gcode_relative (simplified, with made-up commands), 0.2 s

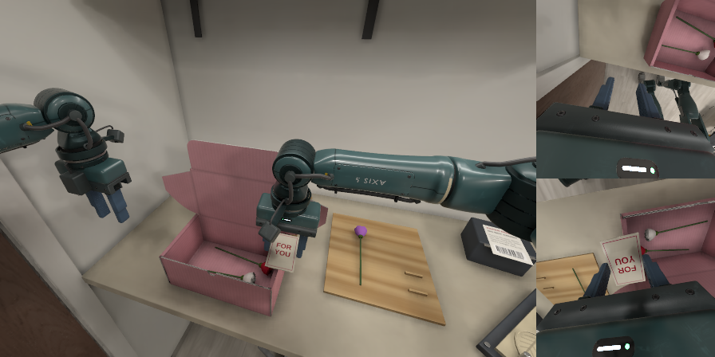R 454 -23 159, 6 5 -100, 20 98 6, 57. L 474 326 229, -1 0 -100, -28 -96 0, 40. Base. Camera 118 2 546, 84 2 -54, 2 -100 0

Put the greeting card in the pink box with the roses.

T1 G91 G1 X12.4 Y46.5 Z0.7 A0.3 B-0.8 C-1.7 S54.7
